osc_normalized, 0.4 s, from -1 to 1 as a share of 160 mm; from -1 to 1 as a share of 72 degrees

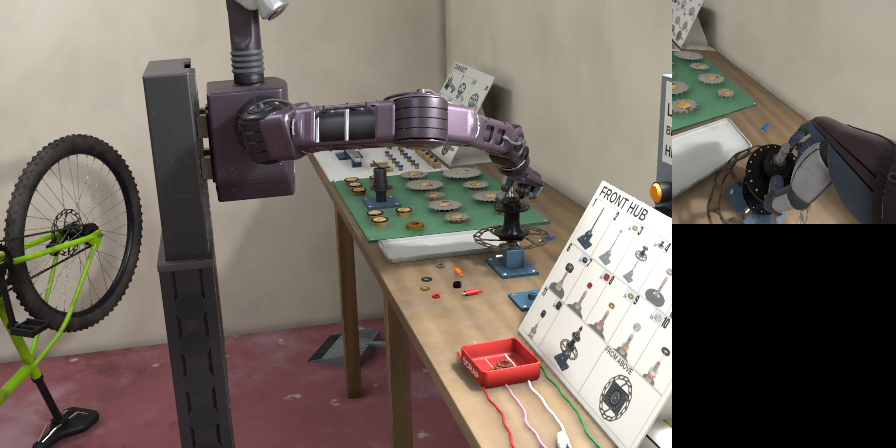R 568 -88 150, -15 35 -93, 92 39 0, 22, tips 14 15 91, 14 61 92, 5 38 54, -9 35 48, -18 35 44. Base. Camera -22 -1746 673, 12 94 -30, 99 -15 -6

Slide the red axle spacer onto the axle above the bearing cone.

[-0.005, -0.001, 0.025, 0.000, 0.000, 0.000, 0.34, 0.000, 0.000, 0.000, -0.001, 0.010, 0.000, 0.000, -0.003, 0.043, 0.001, -0.007, 0.026, 0.003, -0.014, 0.030, 0.000, 0.000, 0.000]
